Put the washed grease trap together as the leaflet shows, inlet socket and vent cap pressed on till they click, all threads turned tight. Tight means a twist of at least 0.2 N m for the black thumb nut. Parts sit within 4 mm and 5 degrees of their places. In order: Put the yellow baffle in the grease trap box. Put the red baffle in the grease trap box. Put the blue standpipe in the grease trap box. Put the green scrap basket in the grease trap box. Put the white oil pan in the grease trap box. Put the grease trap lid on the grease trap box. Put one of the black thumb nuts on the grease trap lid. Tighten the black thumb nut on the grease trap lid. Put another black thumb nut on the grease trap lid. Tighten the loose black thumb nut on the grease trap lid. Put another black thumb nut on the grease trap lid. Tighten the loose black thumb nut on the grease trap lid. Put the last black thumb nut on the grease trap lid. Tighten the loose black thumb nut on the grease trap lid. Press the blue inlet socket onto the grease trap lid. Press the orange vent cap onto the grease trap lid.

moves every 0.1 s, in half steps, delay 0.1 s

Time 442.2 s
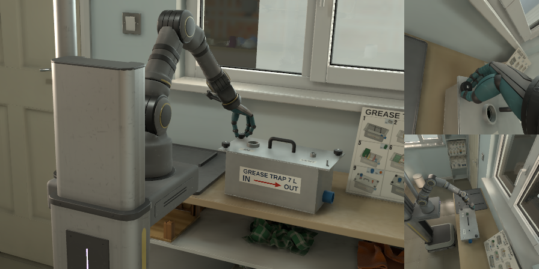C517 R538633705499600500594501534021t513522605i518556605m503554604e485539638

R501498502499578498500t500503500i500499500
R501500502499536498500t500501500i500501500
R501500502500478500500t501500500i500502500m500501500
R503500501500432500500t501500499i500503500m500502500
R502500499500400500500t501499499i500503500m500503500
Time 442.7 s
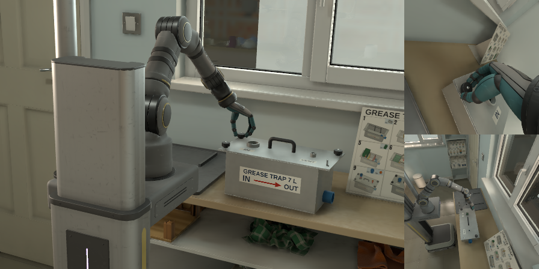C517 R538633706500600500600500502024t512520605i518557605m503556604e482544644

R499500498500390500500t501498499i500503500
R499500498500392500500i500501500
R499502498500396500500t500499500m500501500
R502502499500402500500m500501500
R502500499500406500500m500502501e621524418
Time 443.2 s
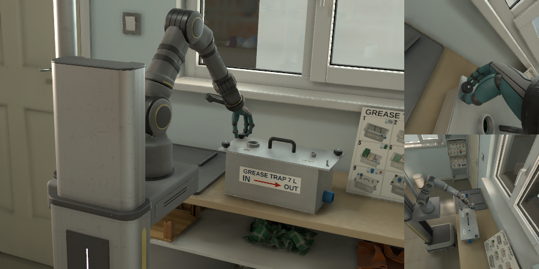C517 R538634705500600499568501574029t513518604i518560605m503558604e490538633

R503498501501408502500
R501496502503402501500t500501500
R503492503503394503500
R505490502503390503500
R507492501503396503500t500503500i500497500m500496500
